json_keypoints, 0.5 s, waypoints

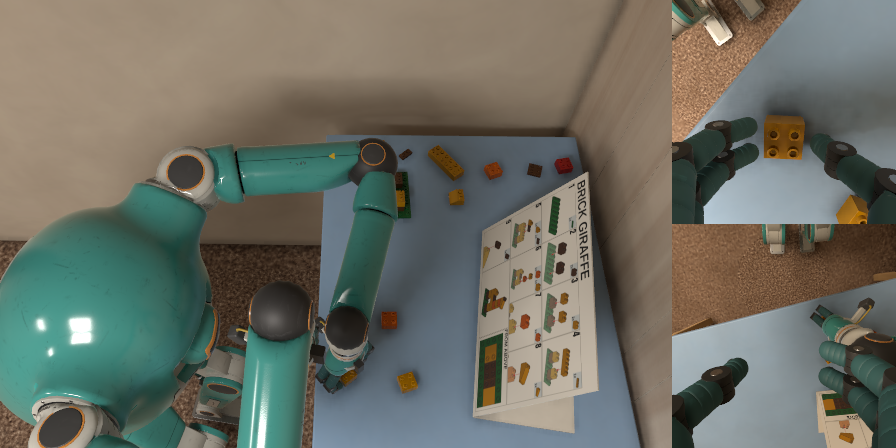R 365 -75 354, 0 0 -100, 0 100 0, 55, tips 0 -37 145, 12 35 146, -12 35 146. L 409 49 27, -1 0 -100, 62 79 0, 40, tips 0 29 145, 12 -29 146, -12 -28 146. Base. Camera 499 -334 1253, -13 50 -86, 97 22 -2
{"right": {"points": [364.8, -75.4, 474.3, 365.0, -112.8, 354.2, 365.1, -37.4, 354.4], "thumb": [0.0, -37.2, 145.0], "index": [11.5, 35.3, 146.1], "middle": [-11.5, 35.3, 146.1]}, "left": {"points": [409.7, 48.6, 147.5, 427.2, 72.8, 27.4, 390.0, 25.1, 27.6], "thumb": [0.0, 29.4, 145.1], "index": [11.5, -28.7, 146.1], "middle": [-11.5, -27.6, 146.3]}, "base": [0.0, 0.0, 0.000]}

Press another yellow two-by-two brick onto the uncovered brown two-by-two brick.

{"right": {"points": [364.7, -75.3, 474.3, 364.9, -112.9, 354.2, 365.0, -37.1, 354.5], "thumb": [0.0, -37.7, 145.2], "index": [11.5, 35.7, 146.2], "middle": [-11.5, 35.7, 146.2]}, "left": {"points": [409.2, 48.4, 141.1, 421.9, 66.1, 21.0, 394.8, 31.4, 21.1], "thumb": [0.0, 20.6, 145.0], "index": [11.5, -20.1, 146.1], "middle": [-11.5, -19.2, 146.3]}, "base": [0.0, -0.1, 0.000]}
